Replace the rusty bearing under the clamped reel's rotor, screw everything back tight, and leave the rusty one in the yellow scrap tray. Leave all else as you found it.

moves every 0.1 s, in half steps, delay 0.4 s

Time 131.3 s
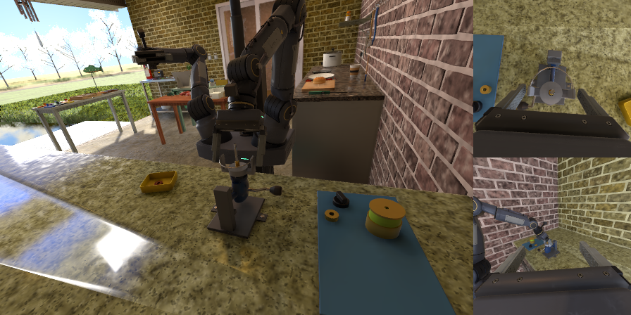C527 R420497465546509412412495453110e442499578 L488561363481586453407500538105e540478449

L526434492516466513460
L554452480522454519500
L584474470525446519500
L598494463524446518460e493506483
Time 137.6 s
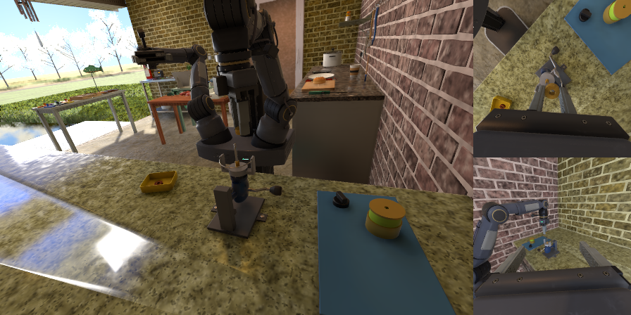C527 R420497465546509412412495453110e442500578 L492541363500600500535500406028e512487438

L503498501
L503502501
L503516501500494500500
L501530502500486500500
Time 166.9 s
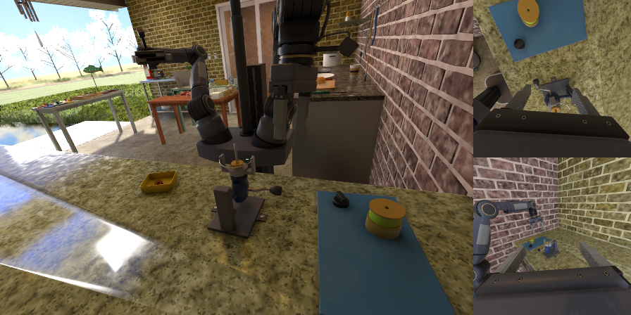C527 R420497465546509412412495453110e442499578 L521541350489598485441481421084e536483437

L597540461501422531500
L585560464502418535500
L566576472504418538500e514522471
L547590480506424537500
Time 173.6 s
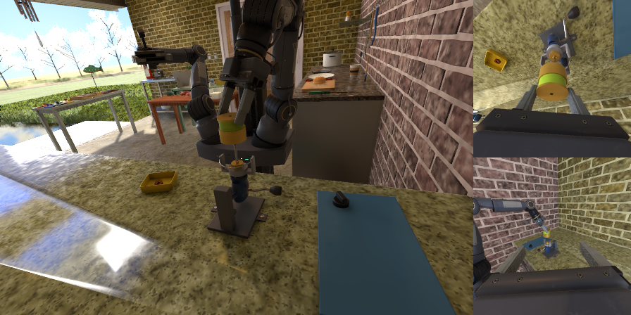C527 R420497465546509412412495453110e442499578 L487535364460587471558500419060e540477453

L503498501
L504498499
L504500499
hold
L503498501
hold
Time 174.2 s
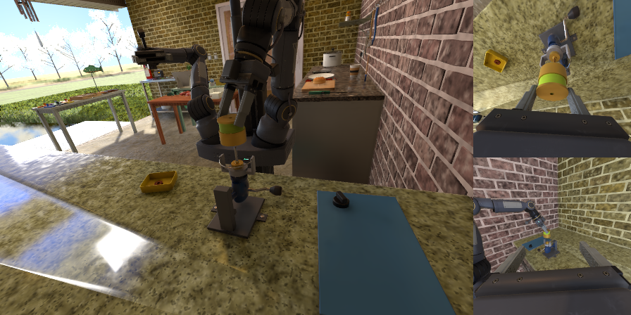C527 R420497465546509412412495453110e442499578 L487535363460587471558500419060e540477453

hold
L501514502
L501528502
L502532503
L502526503
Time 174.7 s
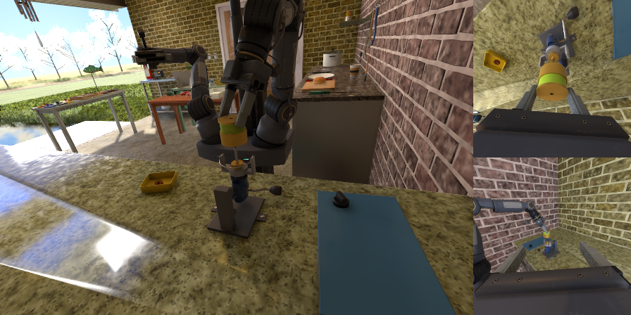C527 R420497465546509412412495453110e442499578 L487535363460587471558500419060e540477453

L501526502
L501526502
L501530502
L501532502
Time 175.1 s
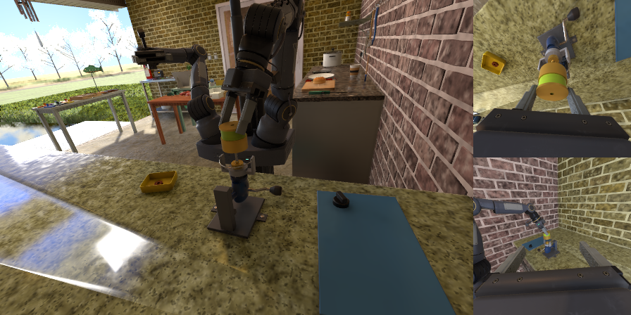C527 R420497465546509412412495453110e442499578 L487540363460587471558500419060e539477452

L501532502
L501528502
L501522502
L501516502
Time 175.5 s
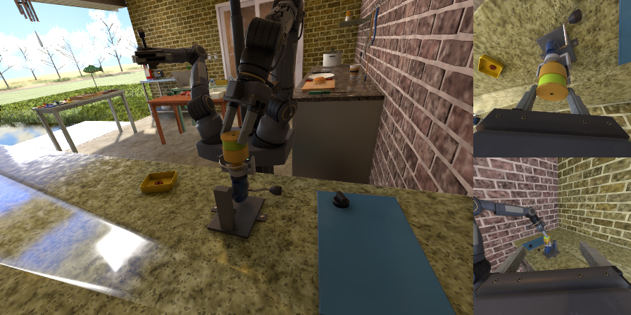C527 R420497465546509412412495453110e442499578 L487546363460587471558500419060e539477451

L501508502
hold
hold
L501504502502512499500
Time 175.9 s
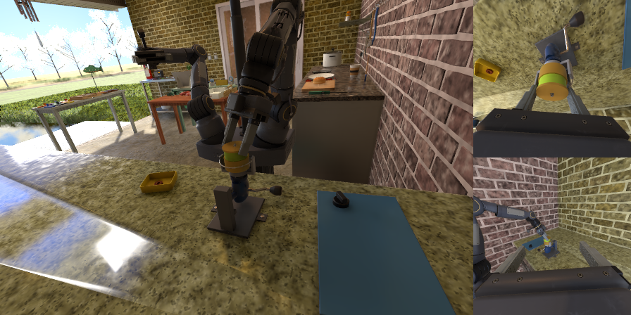C527 R420497465546509412412495453110e442499578 L487553363460587471558500419060e538478450

L502504503502524499500
L502504503500530500500
L501504502500528500500
L501504502500520500500
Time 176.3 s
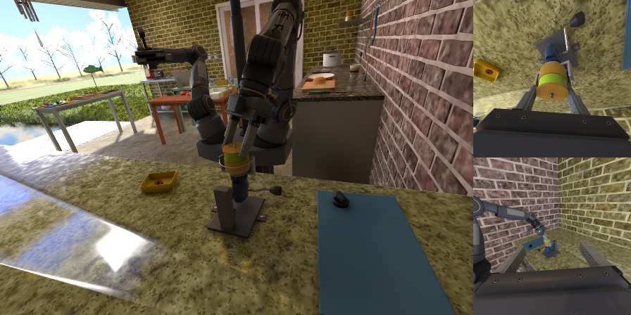C527 R420497466546509412412495453110e442499578 L487553363459586470558499419060e538478450

hold
hold
L503502501502500499500
L503500501502500499519
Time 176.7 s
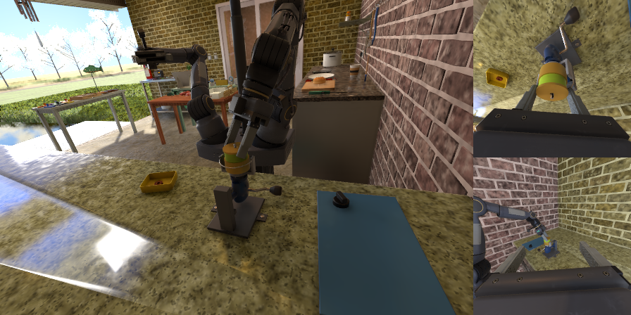C527 R420497466546509412412495453110e442499578 L487553364454586478542500409060e539479447

hold
hold
hold
hold
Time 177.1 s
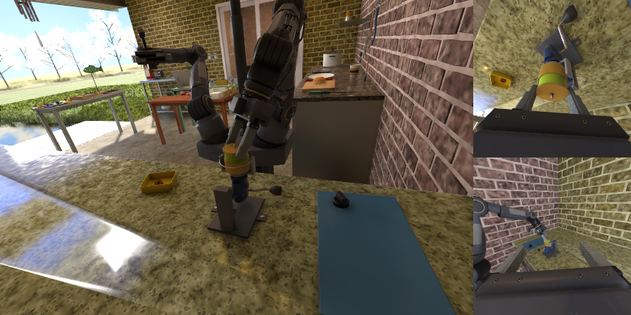C527 R420497466546509412412495453110e442499578 L487553364453586480539500408060e539479446

hold
hold
hold
hold
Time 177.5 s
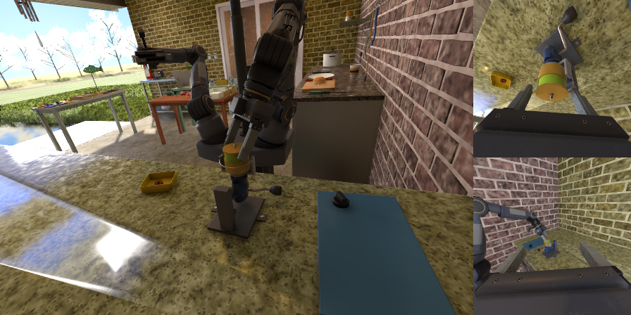C527 R420497465546509412412495453110e442499578 L487554363454587481539500408079e539479446

hold
L499498503
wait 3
L501480502
L504460502500500500477
L517442500504498495500
L537436497506494491500
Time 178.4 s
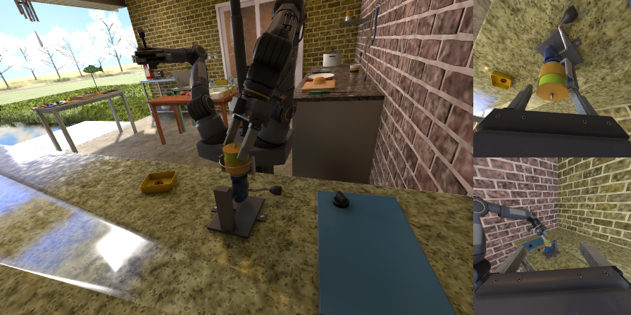C527 R420497465546509412412495453110e442499578 L487554364454587481539500408079e539479446

L568456493508494487500
L600480488510494486500
L617496484510494486500
L618502485508494487500
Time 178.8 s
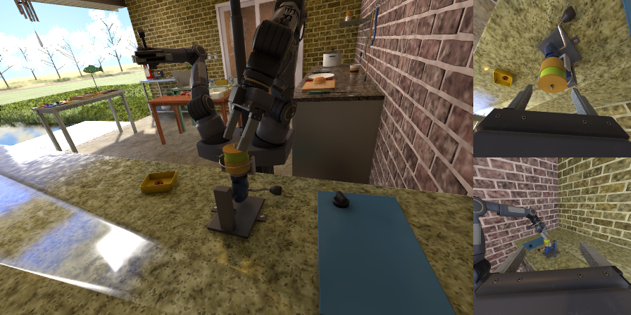C527 R420497465546509412412495453110e442499578 L489546364455587481539500408079e539479447

L616506486508492487500
L616512486509492484500
L614526486509492484500
L606542486510492483500
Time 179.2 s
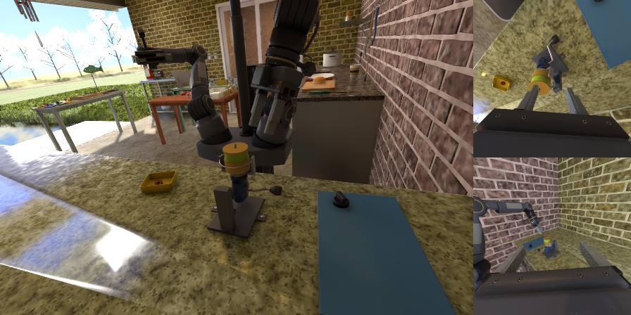C527 R420497465546509412412495453110e442499578 L507540361464592485544502410056e542479447

L594564489509490482500
L579584492508490480500
L557598495508492480500e476520461
L539606498509492482500
